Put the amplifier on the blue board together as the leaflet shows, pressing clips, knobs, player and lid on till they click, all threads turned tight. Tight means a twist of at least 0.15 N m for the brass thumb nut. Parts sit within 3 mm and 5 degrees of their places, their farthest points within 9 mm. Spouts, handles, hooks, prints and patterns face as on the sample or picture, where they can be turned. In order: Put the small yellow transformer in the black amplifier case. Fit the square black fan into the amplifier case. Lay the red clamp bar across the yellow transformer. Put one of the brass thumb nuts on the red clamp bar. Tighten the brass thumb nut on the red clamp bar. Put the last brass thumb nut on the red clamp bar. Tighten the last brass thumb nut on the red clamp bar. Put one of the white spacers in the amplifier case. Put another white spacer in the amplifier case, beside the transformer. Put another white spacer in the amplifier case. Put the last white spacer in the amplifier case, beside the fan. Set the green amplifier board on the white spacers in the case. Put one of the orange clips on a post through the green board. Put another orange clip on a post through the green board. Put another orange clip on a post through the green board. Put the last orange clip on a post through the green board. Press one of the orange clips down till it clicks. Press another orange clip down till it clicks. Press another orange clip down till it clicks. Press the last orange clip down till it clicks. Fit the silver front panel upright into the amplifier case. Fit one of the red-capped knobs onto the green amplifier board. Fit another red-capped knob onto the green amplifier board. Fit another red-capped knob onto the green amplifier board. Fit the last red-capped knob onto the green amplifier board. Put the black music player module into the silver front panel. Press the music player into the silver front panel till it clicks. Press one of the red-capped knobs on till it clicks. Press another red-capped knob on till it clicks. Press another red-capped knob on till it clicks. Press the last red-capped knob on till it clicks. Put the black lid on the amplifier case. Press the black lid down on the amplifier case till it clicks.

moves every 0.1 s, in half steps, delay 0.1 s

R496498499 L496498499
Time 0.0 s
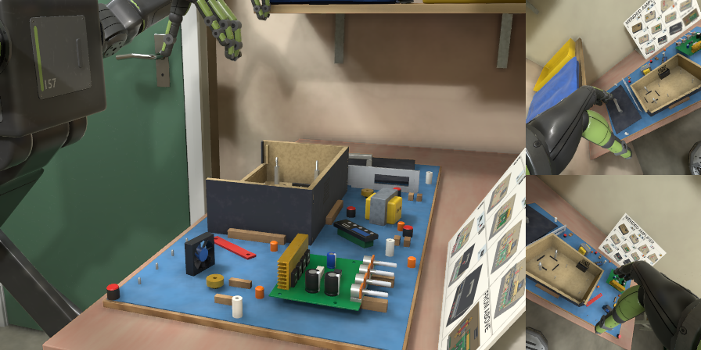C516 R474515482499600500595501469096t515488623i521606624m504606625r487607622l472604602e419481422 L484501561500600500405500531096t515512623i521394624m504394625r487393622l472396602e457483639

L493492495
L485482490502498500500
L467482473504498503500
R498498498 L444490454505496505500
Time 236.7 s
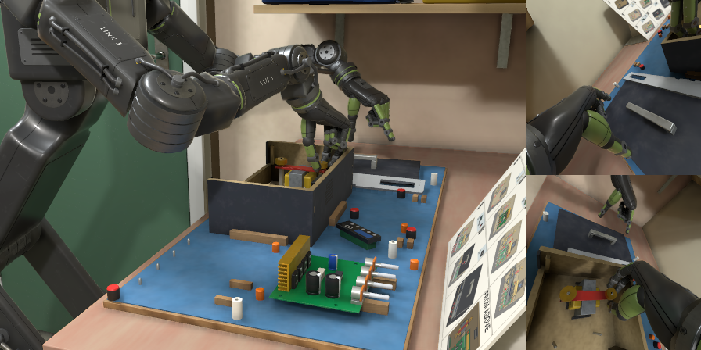C516 R526572519500600500576501565019t508529623i524564625m503564625r490542556l478542551e466530441 L561570577512598487434518573071t516512623i515394624m506457575r490460566l478461560e471538629

Rt502495500i500502500m500504500r500499502l500499501 L490480501496504497500t500490501i500505501
Rt504495501i500504500m502505500r500497503l501497503 L481466503490508497500t500484501i500511501
Rt505496501i500504500r500499506l501498505 L467460505485516494500t499485501i500516501
Rt504498501i500503500m502502500r500500504 L453460501479524489500t499488500i500514500
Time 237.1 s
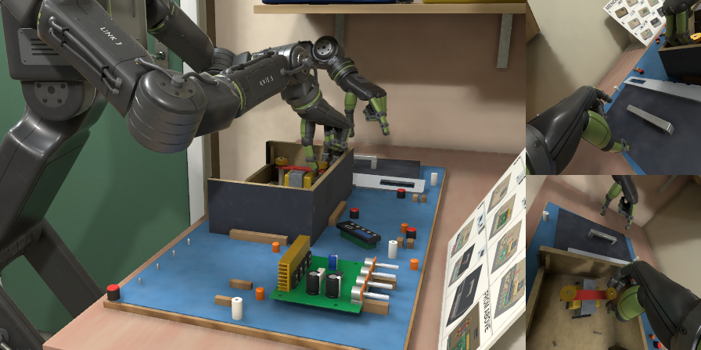C516 R526572519500600500576501565028t512525624i524567625m505568625r490540560l479539554e466530441 L557565577514597480439525576051t515497624i515407625m506457575r490460566l478461560e468538632

Rr500499503l500500502 L447466492480524485500t500487500i500513500
Rt502500500r500500502l500500502 L442474482483522479500t500487500i500513500
Rm501500500r500500502 L439498471488518472500t500488500i500513500
R498494498t501500500r500500502l501500502 L438522465493512467500t500491500i500512500
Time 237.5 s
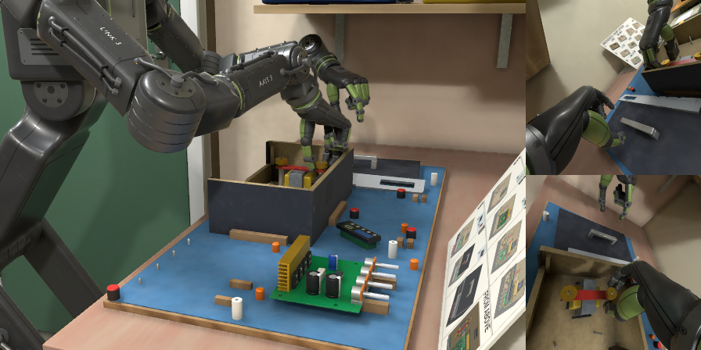C516 R526572519500600500576501565030t515524624i524569625m506569625r490540564l478539557e466530441 L546560573524591465458542580027t515482625i515424625m506457575r490460566l478461560e457542637

R498480498r500500502 L440542467499502465500t500492500i500506500
R499464496500502500500t500503500i500497500m500497500r500500502l500500502 L443554478507494467500t500498500i500504500
R502452488500506500500t501509499i499497500m500496499r500501500l500500501 L441558502516488474500t500497500i500504500
R506448475500510500500t500503500i500498500m500498500r500500501l500500501 L438556526523484481500t500497499m500500499
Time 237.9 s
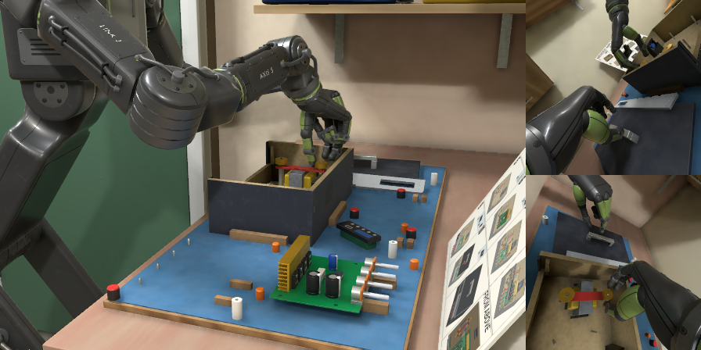C516 R527566518500600500577501564024t515528624i524566625m506567625r490540566l479539559e467528440 L534571569546584471466547581017t515476625i515431625m506457574r490460566l478461560e439548638

R513450451500520500500t501511497i499495499m500494498r500500499l500500499 L436540541527484492500t500498500m500499500e419498517
R519454426500530500500t500498500i500501500m500501500r500500501l501500500 L433524547530486504500t500496499i500503499m500500499e432494513
R523464410500534500500t500507498i499496499m500497499r500500499l500500499 L440506542532490515500t500501500i499500500m500500501e456490512
R528476403500536500500t499494502i500502501m500503502r500500501l500500501 L445492535531492521500t500497499i500504499m501500500l500500499e482488514
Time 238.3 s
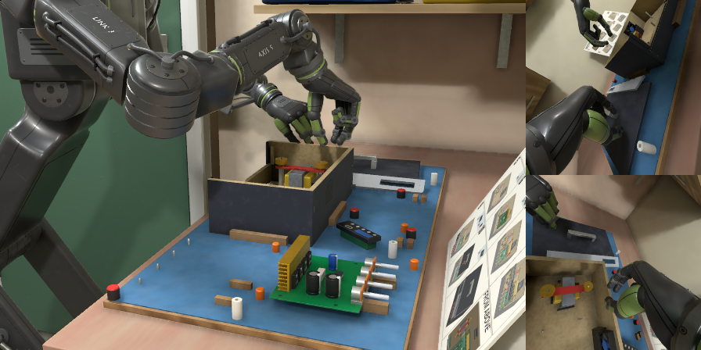C516 R531556504500600500588500547017t516533623i523564625m506564624r490540566l479539559e465523433 L521577580547588494457529586012t515472624i515434625m506457574r490460566l478461560e424547641

R530486399500536500500m500502501 L451484529529494524500t501493499i501507499m500500497r500500497l501500497
R528492399500534500500e475482464 L456486524527494526500t501491498i501509498
R526498399500534500500 L467494516519496521500t500503501i499496501m500500501r500500501l500500501
R528502399500534500500 L477502509512498516500l500500502
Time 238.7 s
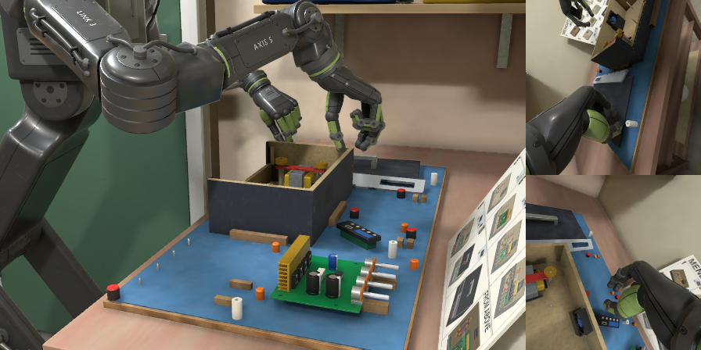C516 R537555482499600500597501523023t515528624i523566625m506566625r490540566l478539560e459520425 L511576586532594513451505587004t516467623i516440624m506457572r490460564l479461558e425544644

R526510401500536500500 L487504504507500509500
R526516403500536500500 Ll500500501
R525532407498536500500
R524548419498534500500
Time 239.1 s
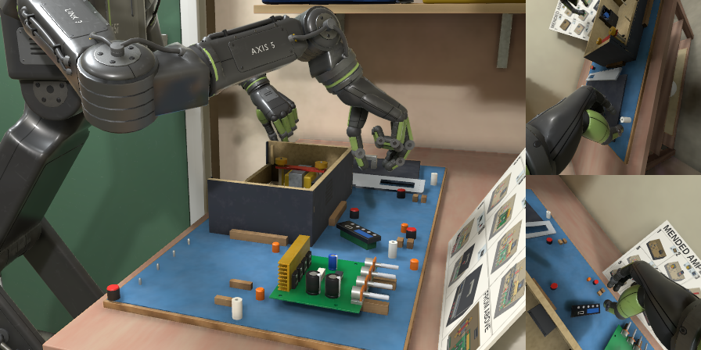C516 R543559461499600500600501496023t515528624i523566625m506566625r490540566l478539560e455520422 L510576586528595516451500587013t515473624i515434625m507457574r490460566l479461560e426544644

R517568438500526500500
R510578461500516500500 L498498500
R503570480498508500500e495520507
R499552494498504498500
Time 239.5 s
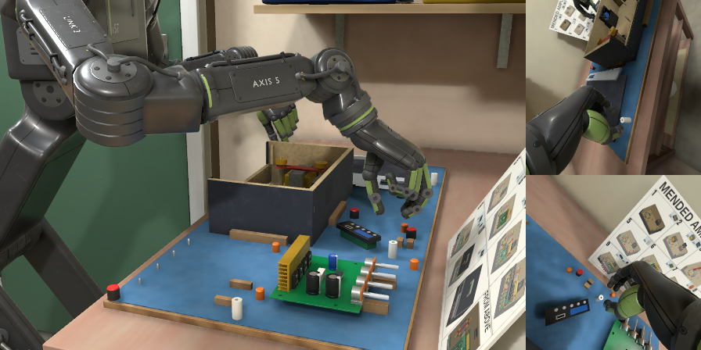C516 R546575452498600500598502482023t515528624i523566625m506566625r490540566l478539560e454524423 L510577586528595515451500587013t515473624i515434625m507457574r490460566l478461560e426544644

R498526500
hold
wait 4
R500496502
hold
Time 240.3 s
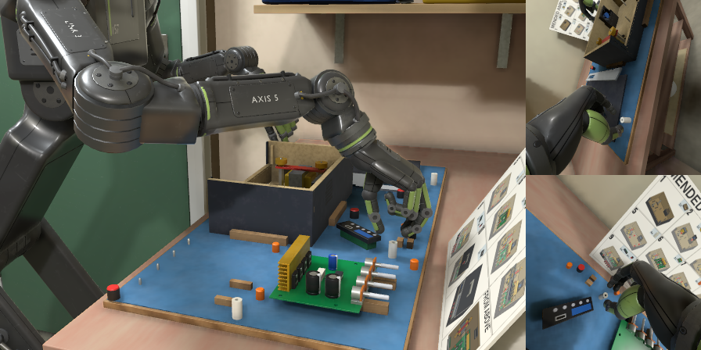C516 R546578452499600499598501482023t515528624i523566625m506566625r490540566l478539560e453526424 L510576586528595515451500587013t515473624i515434625m507457574r490460566l478461560e426544644

hold
hold
L500506500
L502516500
L502522500
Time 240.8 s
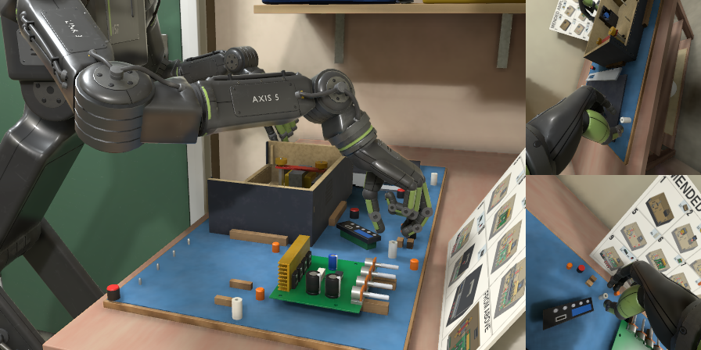C516 R546578452499600499598501482023t515528624i523566625m506566625r490540566l478539560e453526424 L510578586528595515451500587013t515473624i515434625m507457574r490460566l478461560e426544644

L500526500
L498520500
L498512500
hold
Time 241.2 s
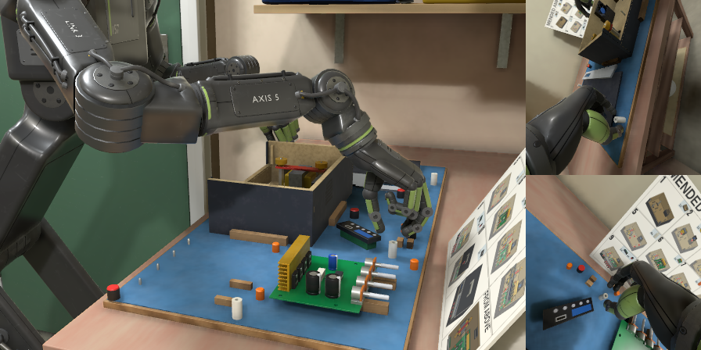C516 R546578452499600499598501482023t515528624i523566625m506566625r490540566l478539560e453526424 L510582586528595515451500587013t515473624i515434625m507457574r490460566l478461560e425545643

hold
hold
Lt500494500i500505500
hold
Lt500495500i501505500
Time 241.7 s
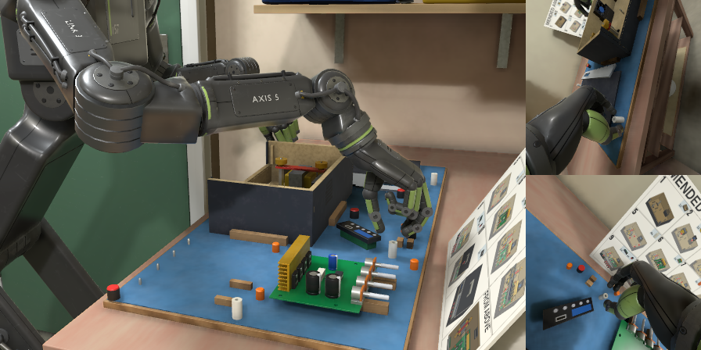C516 R546578452499600499598501482023t515528624i523566625m506566625r490540566l478539560e453526424 L510583586528595515451500587009t515470624i515436626m507457574r490460566l478461560e425545643

Lt500496500i501505500
Lt500496500i501505500
Lt499496500i500505500
Lt500498499i500502499
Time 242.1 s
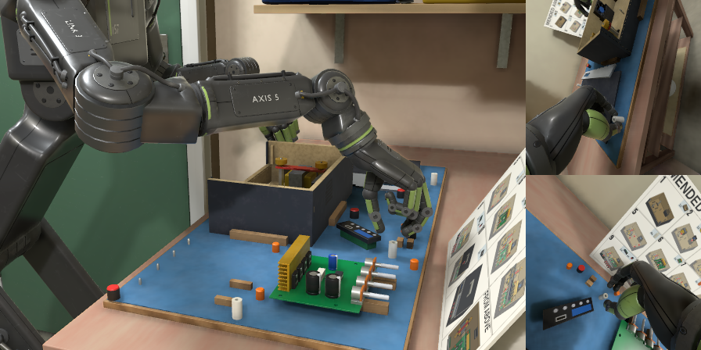C516 R546578452499600499598501482023t515528624i523566625m506566625r490540566l478539560e453526424 L510583586528595515451500587002t515466625i516441626m507457574r490460566l478461560e425545643

Lt501494498i501506498m500500499r500500498l500500499
Lt501491497i501508497m500500497r500500497l501500497
Lr500500497
Li501508497m500500497r500500497l501499497
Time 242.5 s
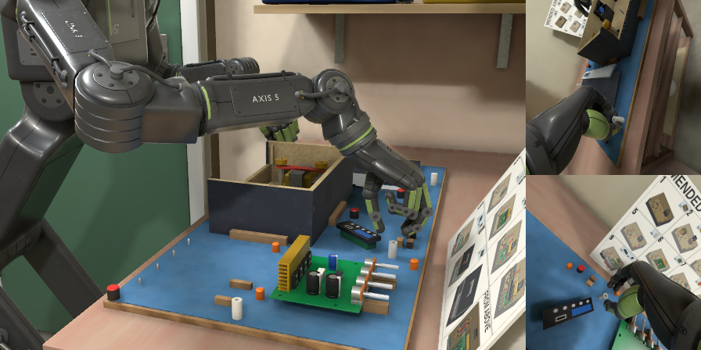C516 R546578452499600499598501482023t515528624i523566625m506566625r490540566l478539560e453526424 L510583586528595515451500587000t515465624i516442625m507457572r490460564l479461558e425545643

Lm500500497r500500497
Lm500500497r500500497l500500498
Lm500500497r500500497l500500498
hold
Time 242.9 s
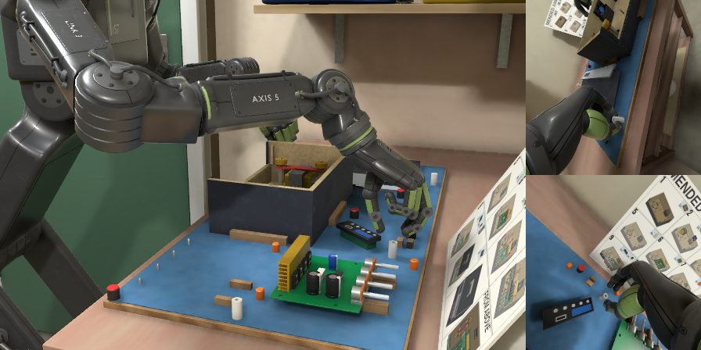C516 R546578452499600499598501482023t515528624i523566625m506566625r490540566l478539560e453526424 L510583586528595515451500587000t515465624i516443625m507456568r490460560l479460554e425545643

L498494500m500500497r500499497l500499498
L496488497
L487482490500502500500m500500497l500499498
L476482481500506500500t502491498m500499498r499499499
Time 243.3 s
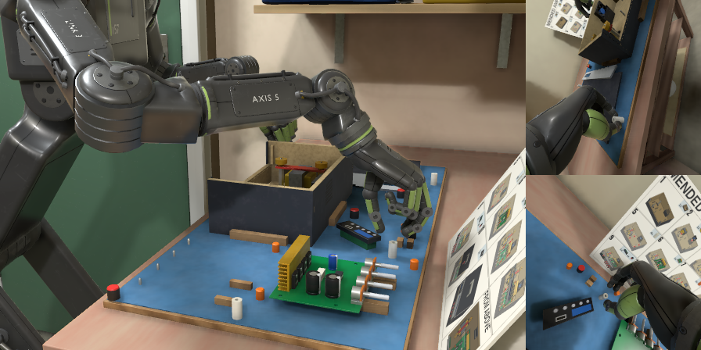C516 R546578452499600499598501482023t515528624i523566625m506566625r490540566l478539560e453526424 L509581585528595515451500587000t515465624i516443625m507456565r491459557l478459552e425545643

L459486464500510502500
L441490445500514502500
L433492430497520504500t501491497m500500499r500498499l500499499e486516482
L436492422495526503500e497520475
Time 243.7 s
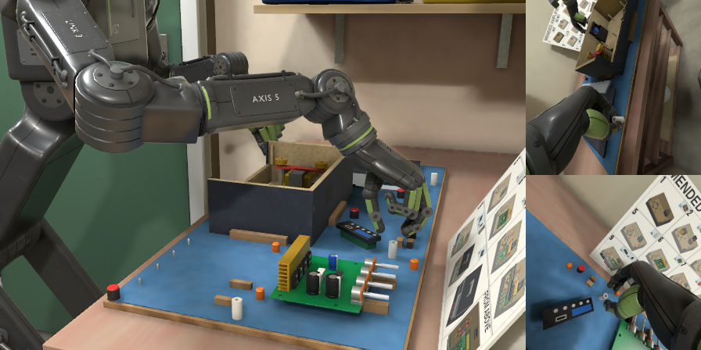C516 R546578452499600499598501482023t515528624i523566625m506566625r490540566l478539560e453526424 L499579574528595512461500592001t515464625i516442625m507455563r490458556l478458551e423547641

L448488414495530505500
L463482408495532505500
R500498500 L477472404497530506500
L487466403497526504500
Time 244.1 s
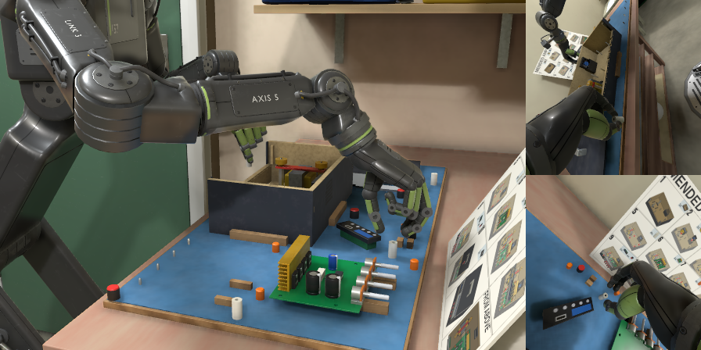C516 R546578452499600499598501482023t515528624i523566625m506566625r490540566l478539560e453526424 L490576554526596503482501598001t515464624i516442625m507455563r490457556l478458551e432553632

L496464402500520500500e569538413
L500468401501516496500e564534402
L506472400501516494500e564522404
L518480402501514494500e562512408
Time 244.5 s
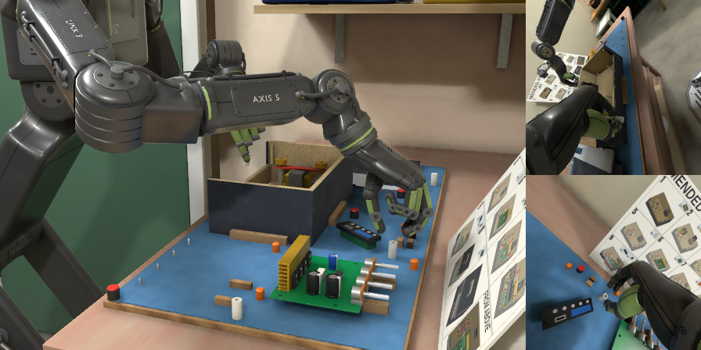C516 R546578452499600500598501482023t515528624i523566625m506566625r490540566l478539560e453526424 L491569533528596501496501600001t515464624i516442625m507455563r490457556l478458551e447560613

L531488407499514494500e556502415
L542496417499512496500e554492431
L539504437498510498500e556482461
L528514461498506498500e538484489
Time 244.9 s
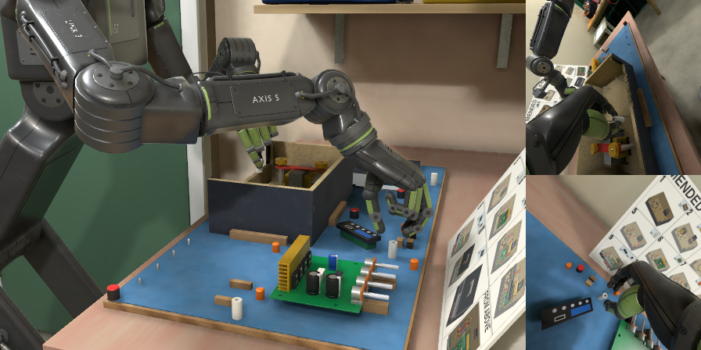C516 R546578451499600500598501482023t515528624i523566625m506566625r490540566l478539560e453526424 L499568514531595498505500600001t515464624i516442625m507455563r490457556l478458550e459558598

L514516486e516494500
L504508499
L498502502498502500500
hold
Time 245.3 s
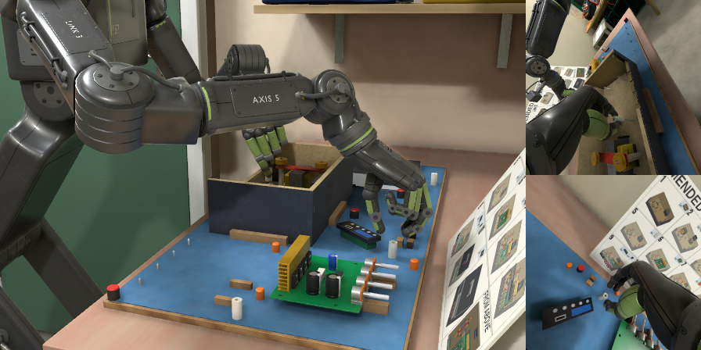C516 R546578452499600500598501482023t515528624i523566625m506566625r490540566l478539560e453526424 L501571512532595497506501600001t515464624i516442625m507455563r490457556l478458550e461558598

hold
L499500504
L499500506498498500500
L499504506
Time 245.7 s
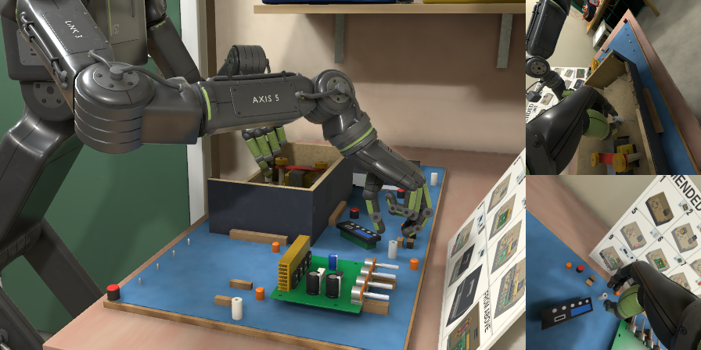C516 R546578451499600500598501482023t515528624i523566625m506566625r490540566l478539560e453526424 L501571512532595497506501600001t515464624i516442625m507455563r490457556l478458550e461558599

L497510504498500500500
L497512504
L500508502
L500504502
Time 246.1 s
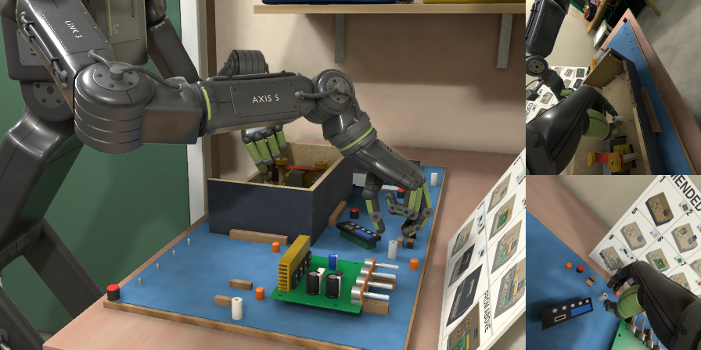C516 R546578451499600500598501482023t515528624i523566625m506566625r490540566l478539560e453526424 L501573513532595496506502600001t515464624i516442625m507455563r490457556l478458550e460558600

hold
hold
hold
hold
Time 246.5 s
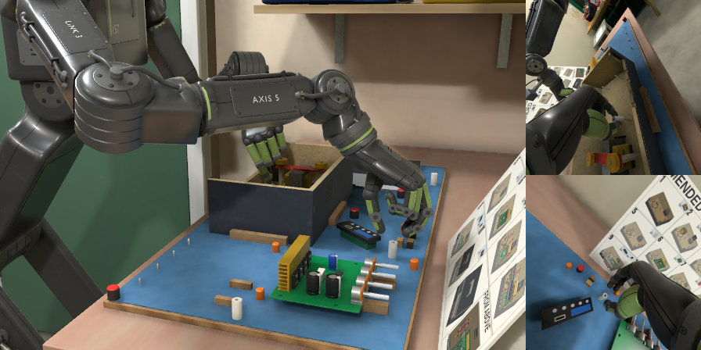C516 R546578451499600500598501482023t515528624i523566625m506566625r490540566l478539560e453526424 L501574512532595496506502600000t515464624i516442625m507455563r490457556l478458550e460558600

hold
L497498504
hold
hold
hold
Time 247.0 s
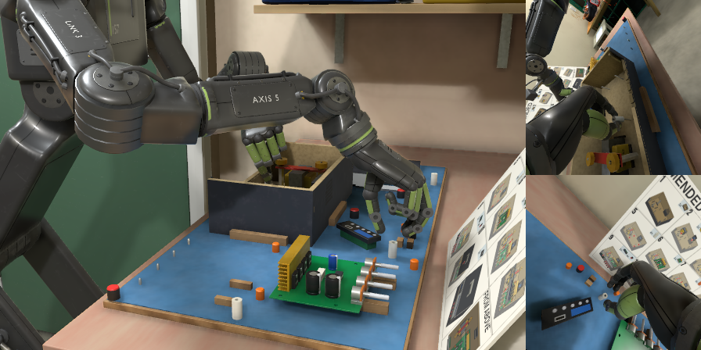C516 R546578451499600500598501482023t515528624i523566625m506566625r490540566l478539560e453526424 L501574513532595496506502600000t515464624i516442625m507455563r490457556l478458550e459558600

R498474502 L499502504
R498454502 L499506504
R500458502 L497512504
R499476504 L498518502
